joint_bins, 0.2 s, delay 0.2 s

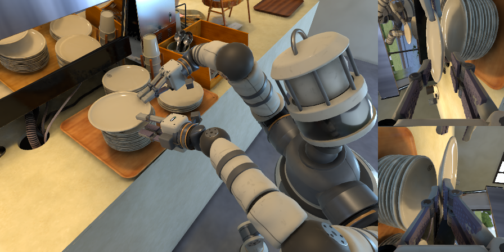R joints 166 -9 -74 125 104 -104 -37, 419 -364 1063, 89 36 -29, 27 10 96, 5. L joints 148 2 79 96 50 32 -6, 445 -241 1072, 55 -78 -30, -18 24 -95, 34. Torso joints 383. Camera 490 261 1555, -23 -67 -71, -95 32 0

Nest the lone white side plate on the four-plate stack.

135 130 106 142 113 128 122 0 133 138 130 141 130 131 130 72 128
